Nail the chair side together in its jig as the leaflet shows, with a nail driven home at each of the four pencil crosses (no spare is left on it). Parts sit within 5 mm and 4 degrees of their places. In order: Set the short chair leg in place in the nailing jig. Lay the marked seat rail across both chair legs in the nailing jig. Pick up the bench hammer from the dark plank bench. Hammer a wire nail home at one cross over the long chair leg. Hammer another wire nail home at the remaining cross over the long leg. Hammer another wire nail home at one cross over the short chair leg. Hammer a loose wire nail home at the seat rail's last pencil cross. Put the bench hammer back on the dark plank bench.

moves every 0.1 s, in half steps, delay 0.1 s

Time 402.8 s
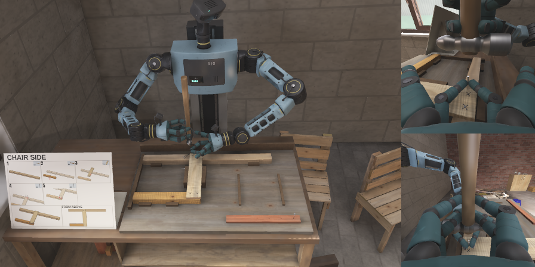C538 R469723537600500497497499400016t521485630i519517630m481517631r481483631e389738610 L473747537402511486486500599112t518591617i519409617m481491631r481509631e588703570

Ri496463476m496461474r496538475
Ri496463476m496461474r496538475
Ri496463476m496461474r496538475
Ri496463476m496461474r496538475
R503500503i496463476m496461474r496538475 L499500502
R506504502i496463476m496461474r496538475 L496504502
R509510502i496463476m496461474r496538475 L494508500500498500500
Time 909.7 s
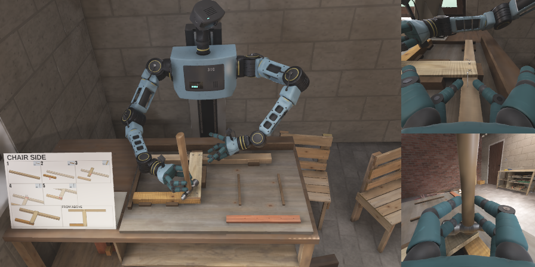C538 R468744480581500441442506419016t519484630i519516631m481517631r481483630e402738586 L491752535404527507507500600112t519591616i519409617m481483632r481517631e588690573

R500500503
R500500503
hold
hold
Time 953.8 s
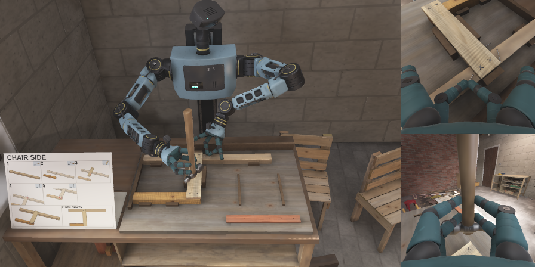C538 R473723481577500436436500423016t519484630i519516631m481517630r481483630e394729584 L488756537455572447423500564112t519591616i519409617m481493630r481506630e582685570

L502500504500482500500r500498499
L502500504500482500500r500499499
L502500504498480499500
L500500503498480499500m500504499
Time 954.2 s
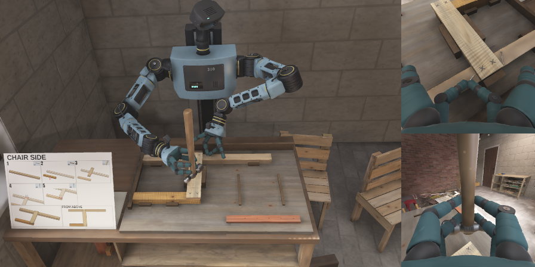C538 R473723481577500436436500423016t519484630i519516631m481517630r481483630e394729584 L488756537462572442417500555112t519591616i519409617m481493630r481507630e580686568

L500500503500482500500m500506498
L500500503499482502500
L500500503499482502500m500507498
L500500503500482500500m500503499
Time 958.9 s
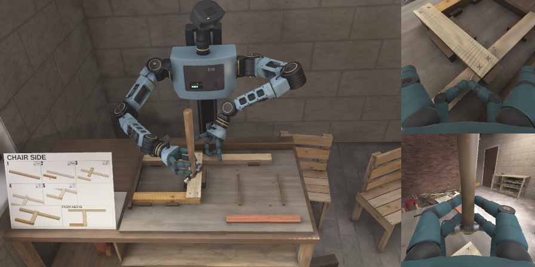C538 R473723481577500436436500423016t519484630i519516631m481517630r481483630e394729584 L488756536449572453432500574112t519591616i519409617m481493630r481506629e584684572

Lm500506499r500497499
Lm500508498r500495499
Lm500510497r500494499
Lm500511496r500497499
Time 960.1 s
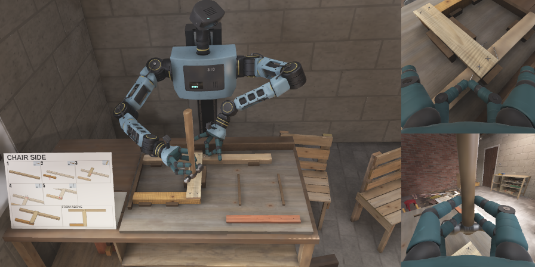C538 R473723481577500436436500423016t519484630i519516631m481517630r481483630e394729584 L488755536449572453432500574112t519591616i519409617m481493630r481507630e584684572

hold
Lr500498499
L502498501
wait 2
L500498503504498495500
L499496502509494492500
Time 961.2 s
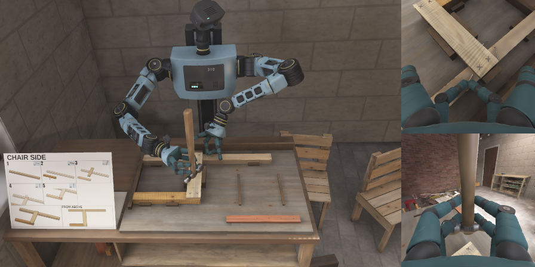C538 R473723481577500436436500423016t519484630i519516631m481517630r481483630e394729584 L487755536456579456429500571112t519591616i519409617m481493630r481507630e580679571

L497496500518488482500
L497498500520488483500
L498500499520488483500
L498502499520488483500
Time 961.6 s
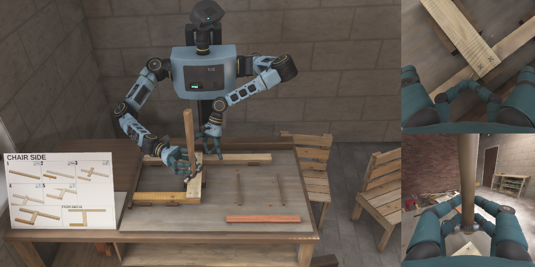C538 R473723481577500436436500423016t519484630i519516631m481517630r481483630e394729584 L487754536469588464424500565112t519591616i519409617m481493630r481507630e573673569

L498504499520488483500
L497504497521488484500
L497504497519488487500
L498504499515490489500
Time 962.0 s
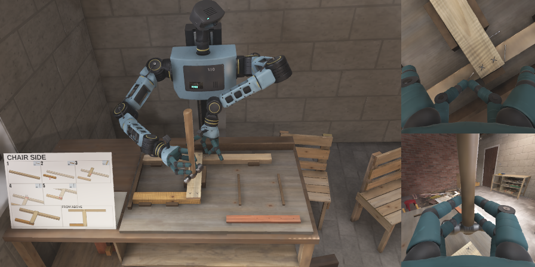C538 R473723481577500436436500423016t519484630i519516631m481517630r481483630e394729584 L487755535482595475419500558112t519591616i519409617m481493630r481507630e565674567

L499502502509494492500
hold
hold
hold
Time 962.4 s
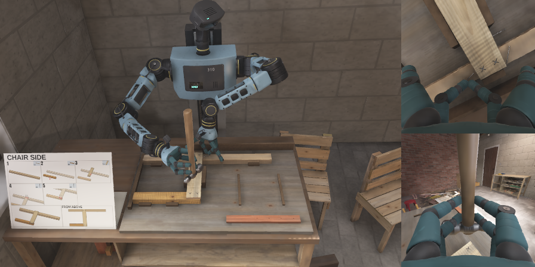C538 R473723481577500436436500423016t519484630i519516631m481517630r481483630e394729584 L487756535487597480417500555112t519591616i519409617m481493630r481507630e562674566

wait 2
L503500500
L504500501
L504502501
L504502501
hold
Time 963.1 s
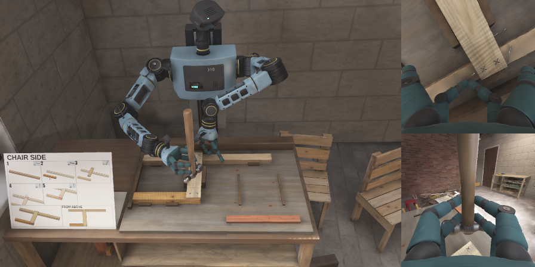C538 R473723481577500436436500423016t519484630i519516631m481517630r481483630e394729584 L487756535487597480417500555112t519591616i519409617m481493630r481507630e563674566

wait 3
L502500504
L502502504
L502502501
L502502501
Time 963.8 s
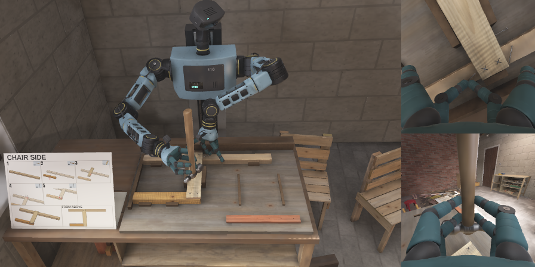C538 R473723481577500436436500423016t519484630i519516631m481517630r481483630e394729584 L487757535487597480417500555112t519591616i519409617m481493630r481507630e563675566

L500502503
L500502503
L500502503
hold
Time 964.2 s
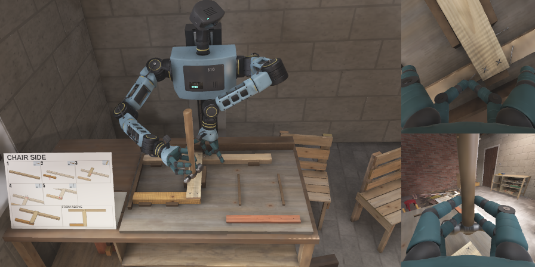C538 R473723481577500436436500423016t519484630i519516631m481517630r481483630e394729584 L487757535487597480417500555112t519591616i519409617m481493630r481507630e563675566

hold
hold
hold
hold
L502500504
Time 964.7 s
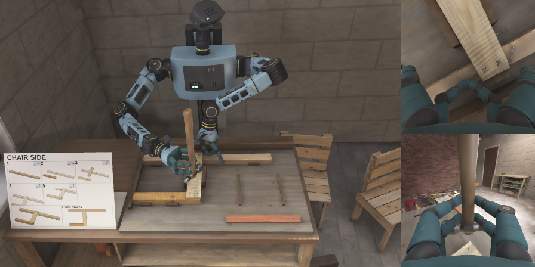C538 R473723481577500436436500423016t519484630i519516631m481517630r481483630e394729584 L487758535487597480417500555112t519591616i519409617m481493630r481507630e563675566

hold
hold
L502500501
hold
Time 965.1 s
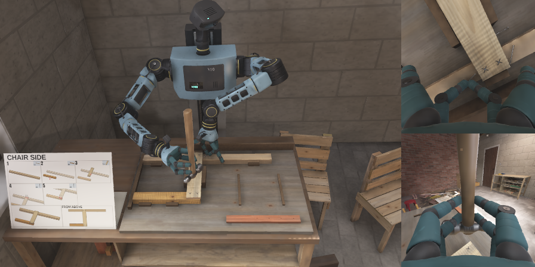C538 R473723481577500436436500423016t519484630i519516631m481517630r481483630e394729584 L487758535487597480417500555112t519591616i519409617m481493630r481507630e563675566

hold
hold
L502502501
hold
Lr500496499
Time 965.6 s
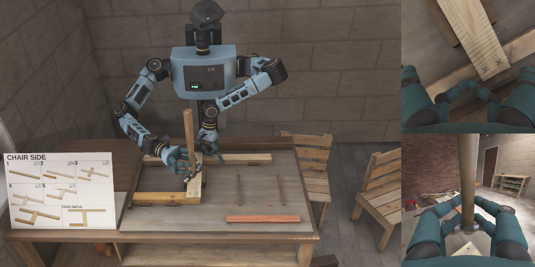C538 R473723481577500436436500423016t519484630i519516631m481517630r481483630e394729584 L487758535487597480417500555112t519591616i519409617m481494630r481507630e563675566

Lr500494499
Lr500492498
Lr500491497
Lr500490496
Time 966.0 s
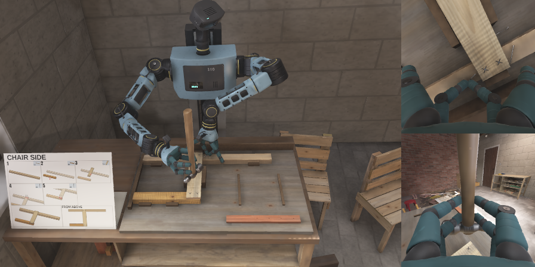C538 R473723481577500436436500423016t519484630i519516631m481517630r481483630e394729584 L487758535487597480417500555112t519591616i519409617m481493630r481506630e563675566

Lr500493497
Lr500498499
Lr500499499
Lr500500499
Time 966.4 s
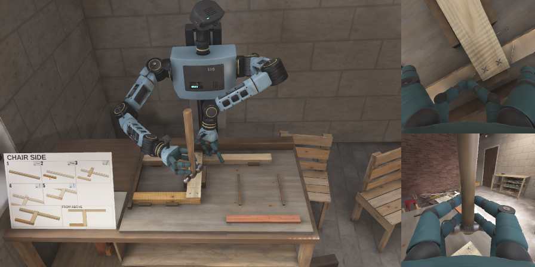C538 R473723481577500436436500423016t519484630i519516631m481517630r481483630e394729584 L487758535487597480417500555112t519591616i519409617m481493630r481505630e563675566

L500500503500498500500
L502500504500494500500
L502498504499490502500
L503498503499486502500m500505499
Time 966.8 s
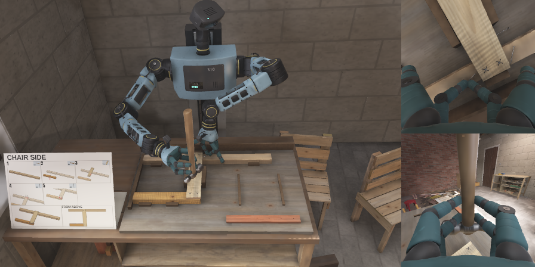C538 R473723481577500436436500423016t519484630i519516631m481517630r481483630e394729584 L487758535488597480416500554112t519591616i519409617m481493630r481506629e562675566

L503498503500484500500
L503500503500482500500m500503499
L502500501500482500500m500502499
L502500501500480500500
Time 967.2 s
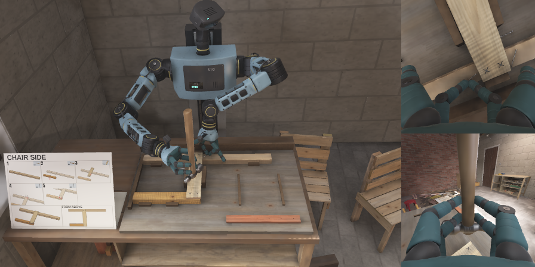C538 R473723481577500436436500423016t519484630i519516631m481517630r481483630e394729584 L488758535489597479411500546112t519591616i519409617m481494630r481507630e562674566

L502500504498480499500
L502500504498480499500m500502499
L502500504500482500500e489492501
L503500503500482500500
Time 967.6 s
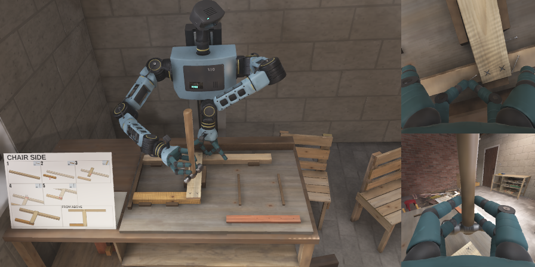C538 R473723481577500436436500423016t519484630i519516631m481517630r481483630e394729584 L488758535493597477406501534112t519591616i519409617m481494630r481507630e560673566

L503498503499482502500
L503498503499482502500
L503498503500482500500
L503500503500480500500
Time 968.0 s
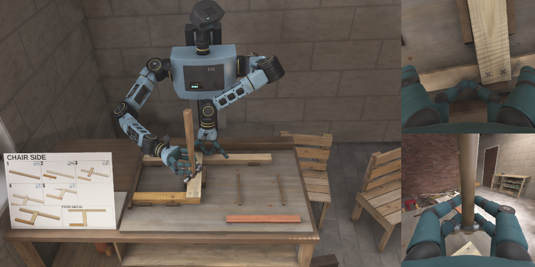C538 R473723481577500436436500423016t519484630i519516631m481517630r481483630e394729584 L488758535494597477403500524112t519591616i519409617m481494630r481507630e559672566

L503500503500480500500
L503498503500482500500
L503498503500482500500
L502500501500482500500
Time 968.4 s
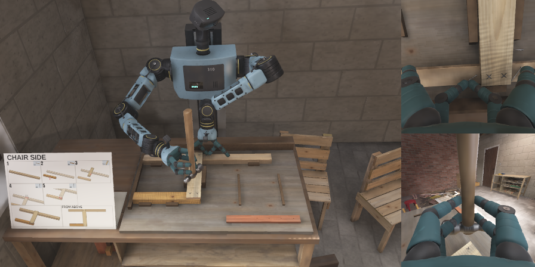C538 R473723481577500436436500423016t519484630i519516631m481517630r481483630e394729584 L489758535497597477401500512112t519591616i519409617m481494630r481507630e557672566

L503500503498480499500
L503500503498480499500
L503498503500482500500
L503500503500482500500
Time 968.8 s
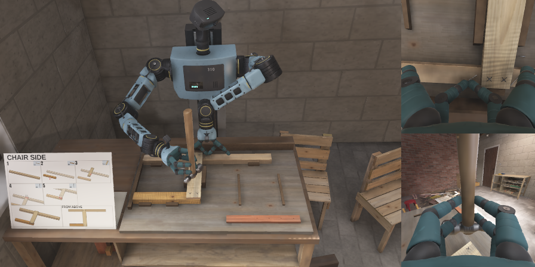C538 R473723481577500436436500423016t519484630i519516631m481517630r481483630e394729584 L489758535501597476400501500112t519591616i519409617m481494630r481507630e556671566

L503500503499482502500
L506500502499480502500
L506498502500482500500
L504500501500482500500
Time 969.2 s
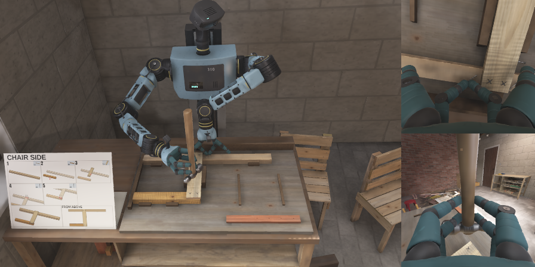C538 R473723481577500436436500423016t519484630i519516631m481517630r481483630e394729584 L490758535503597476401500487112t519591616i519409617m481494630r481507630e555671566

L503500503500484500500
L503500503500488500500
hold
hold
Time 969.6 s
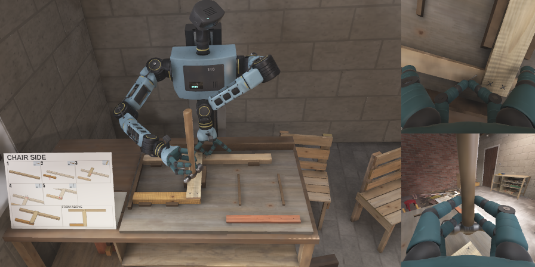C538 R473723481577500436436500423016t519484630i519516631m481517630r481483630e394729584 L490758535505597477402500479112t519591616i519409617m481494630r481507630e554671566

hold
hold
L502498501500496500500
L504498501500490500500
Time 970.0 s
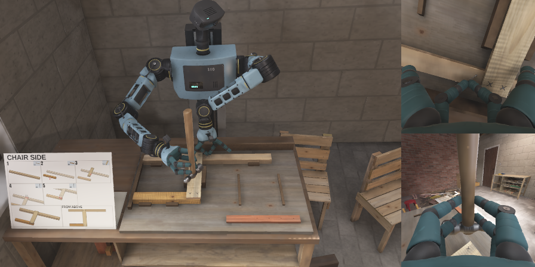C538 R473723481577500436436500423016t519484630i519516631m481517630r481483630e394729584 L490758535506597477402501478112t519591616i519409617m481494630r481507630e554671566

L504498501500486500500
L506500502498482499500
L506500502498482499500
L507498501500482500500
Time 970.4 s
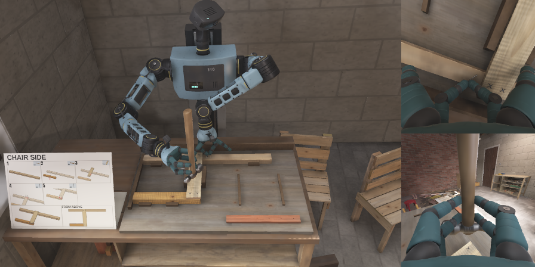C538 R473723481577500436436500423016t519484630i519516631m481517630r481483630e394729584 L491758535507597478404501471112t519591616i519409617m481494630r481507630e553671566

L507498501500482500500
L507500501499482502500
L507500501499484502500
L506500502500484500500
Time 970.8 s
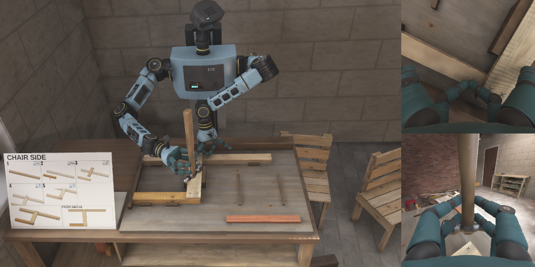C538 R473723481577500436436500423016t519484630i519516631m481517630r481483630e394729584 L492758534510597478409500459112t519591616i519409617m481494630r481507629e553671566

L507500501500484500500r500495499
L507500501500484500500r500496499
L507500501500484500500r500495499
L507500501500486500500r500494498
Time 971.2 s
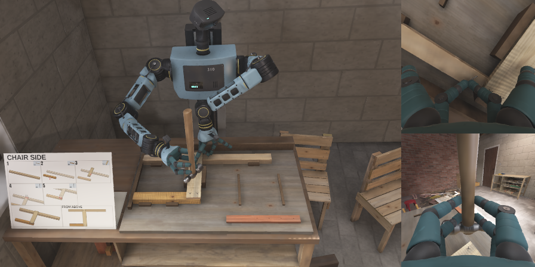C538 R473723481577500436436500423016t519484630i519516631m481517630r481483630e394729584 L493758534512597480413500450112t519591616i519409617m481493630r481506630e552671566

Rm501463477 L506500502498486499500r500493498
L507500504498486499500e492496501
L509500502500486500500m500503499r500496498e493496502
L509500502500486500500r500498499
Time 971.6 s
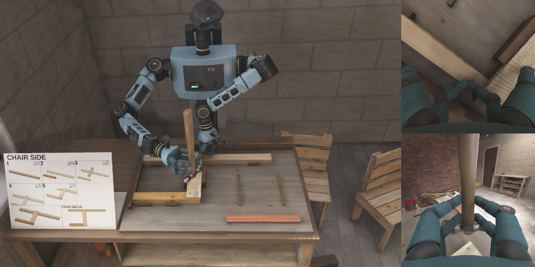C538 R473723481577500436436500423016t519484630i519516631m481517630r481483630e394729584 L494758534514597481418501443112t519591616i519409617m481492630r481505630e551670566

L507500501500488500500r500499499
L506500502500488500500r500499499
L506500502500490500500
L506500502500490500500r500499499
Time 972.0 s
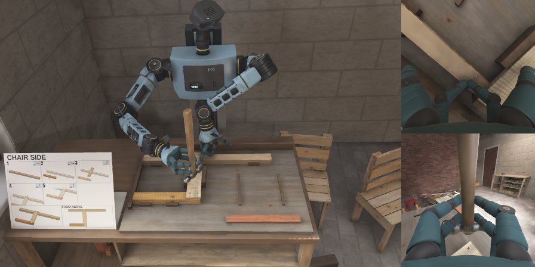C538 R473723481577500436436500423016t519484630i519516631m481517630r481483630e394729584 L495758534516597482423501436112t519591616i519409617m481492630r481506630e551670567

hold
hold
hold
hold
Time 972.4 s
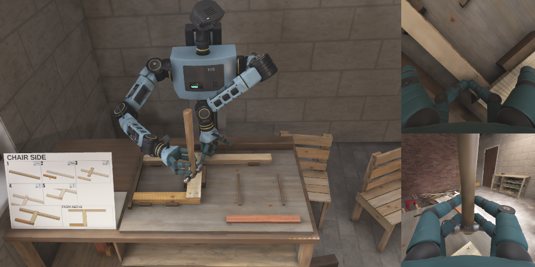C538 R473723481577500436436500423016t519484630i519516631m481517630r481483630e394729584 L495758534516597483425501434112t519591616i519409617m481493630r481507629e551670567

hold
hold
L502500504500496500500
L503500503500490500500
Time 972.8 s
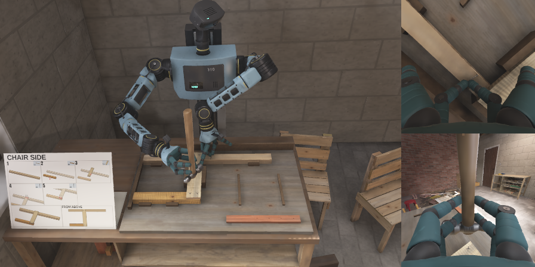C538 R473723481577500436436500423016t519484630i519516631m481517630r481483630e394729584 L495758534516597483426501433112t519591616i519409617m481493630r481507629e551670567

L503500503500486500500
L503500503498484499500m500503499
L502500504498482499500m500505498
L502498504500486500500m500507497
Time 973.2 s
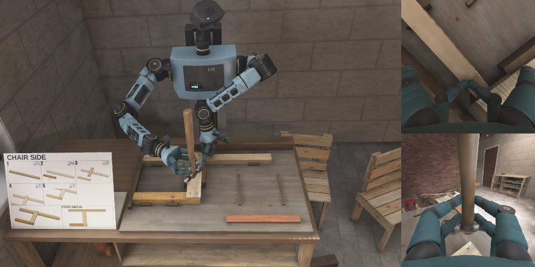C538 R473723481577500436436500423016t519484630i519516631m481517630r481483630e394729584 L496758535518597484432501427112t519591616i519409617m481493630r481507629e550670566

L502500501499496502500
L502498501499508502500m500503499
L502498501500516500500m500501499
L502498501500520500500
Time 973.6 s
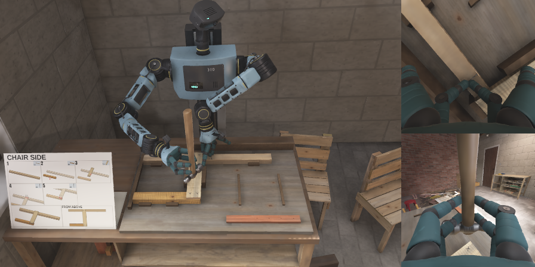C538 R473723481577500436436500423016t519484630i519516631m481517630r481483630e394729584 L496758535518597484432500427112t519591616i519409617m481494630r481507630e550670567

L500494500500516500500
L499490502500512500500
L500488503
L502490501
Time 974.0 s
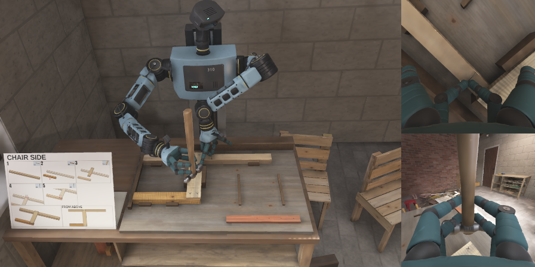C538 R473723481577500436436500423016t519484630i519516631m481517630r481483630e394729584 L495757534516597483425501433112t519591616i519409617m481493629r481507630e551669567

L503492497500488503500
L502494494500476503500
L504496493502466504500
L505498491503464503500
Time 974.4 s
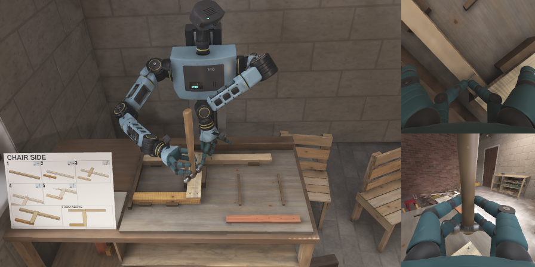C538 R473723481577500436436500423016t519484630i519516631m481517630r481483630e394729584 L496756533517597484431500427112t519591616i519409617m481493629r481507630e552669567

L503498490503462503500
L503496490502462504500
L502496491502462504500
L502498491502462504500
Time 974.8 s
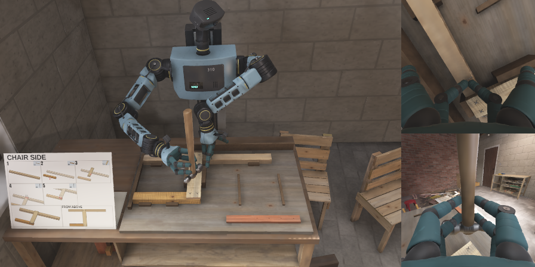C538 R473723481577500436436500423016t519484630i519516631m481517630r481483630e394729584 L496755531517598491453500412112t519591616i519409617m481493629r481507630e551671566

L502500491500462503500
L503500490500462503500
L503500490500462503500
L502500491502462504500
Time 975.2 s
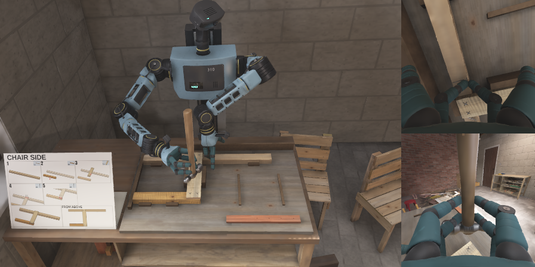C538 R473723481577500436436500423016t519484630i519516631m481517630r481483630e394729584 L496755529517598495472500404112t519591616i519409617m481493629r481507630e550672565

L502500491502466504500
L501500493500472503500
L501500496499482502500
hold
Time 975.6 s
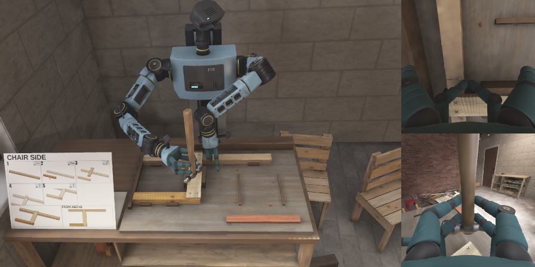C538 R473723481577500436436500423016t519484630i519516631m481517630r481483630e394729584 L496756527516599500492501400112t519591616i519409617m481493629r481507630e549673565

hold
hold
L503502505
L503504505
L505506507
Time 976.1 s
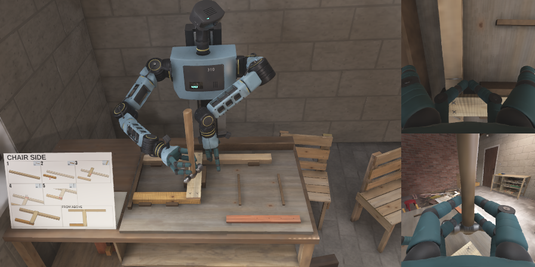C538 R473723481577500436436500423016t519484630i519516631m481517630r481483630e394729584 L496756527516599500494500400112t519591616i519409617m481493629r481507630e549674565

L506506505
L505506504
L503504503
L502504504
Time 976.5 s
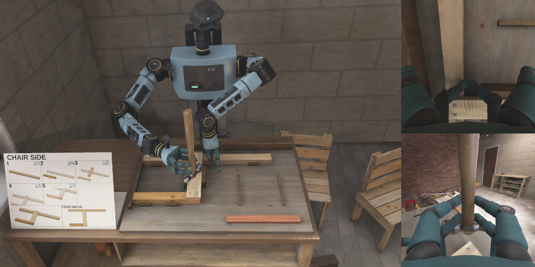C538 R473723481577500436436500423016t519484630i519516631m481517630r481483630e394729584 L497757528516599500494501400112t519591616i519409617m481493629r481507630e549674565

hold
L500500506
L502500507
L501498508
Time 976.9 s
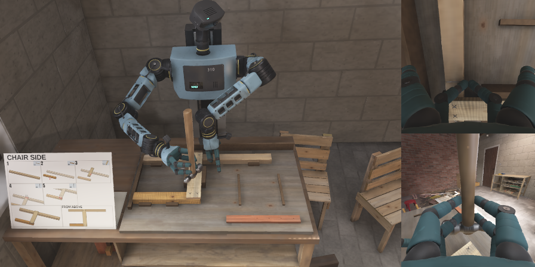C538 R473723481577500436436500423016t519484630i519516631m481517630r481483630e394729584 L497758528516599500494500400112t519591616i519409617m481493629r481507630e549674565

hold
L502498507
L502498507
L501500508
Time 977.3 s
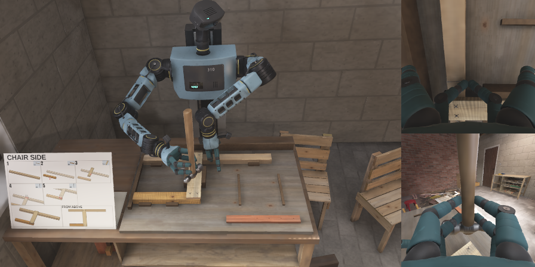C538 R473723481577500436436500423016t519484630i519516631m481517630r481483630e394729584 L497758529516599499494500400112t519591616i519409617m481493629r481507630e550674565

L501500508
L502498510
hold
L502498507
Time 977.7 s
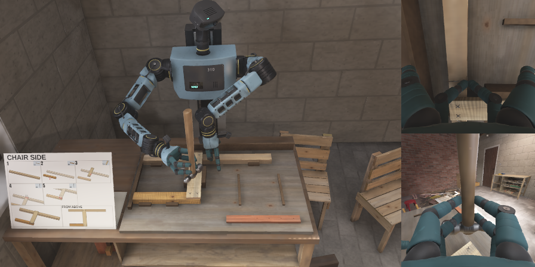C538 R473723481577500436436500423016t519484630i519516631m481517630r481483630e394729584 L497758530516599499494500400112t519591616i519409617m481493629r481507630e550673565

L502500507e496496502
Rt499524489i501463477m501463477r501538476
Ri501463477m501463477r501538476
Ri501463476m501463476r501538475 L500498503
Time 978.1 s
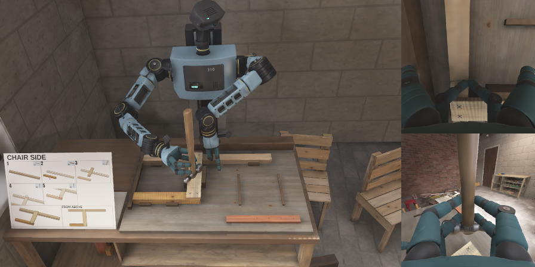C538 R473723481577500436436500423016t518484630i519516631m481517631r481483630e394729584 L497758531516599500494500400112t519591616i519409617m481493629r481507630e550672565

Ri501463477m501463477r501537476
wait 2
L502498501
hold
L501498498
L501498498
L504498498
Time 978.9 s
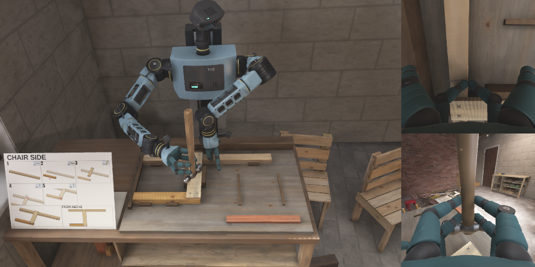C538 R473723481577500436436500423016t518484630i519516631m481517631r481483630e394729584 L497758530516599500494500400112t519591616i519409617m481493629r481507630e550672565

L507498501
L509498502
L509498502
hold
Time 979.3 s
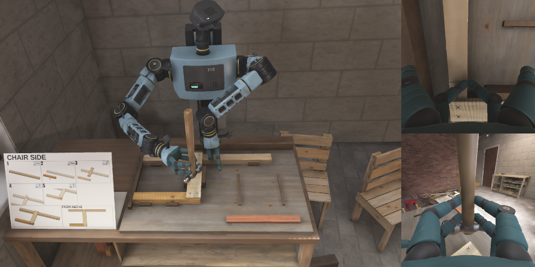C538 R473723481577500436436500423016t518484630i519516631m481517631r481483630e394729584 L498758530516599500494501400112t519591616i519409617m481493629r481507630e550672565

L503500505
hold
L502498507
L502498507
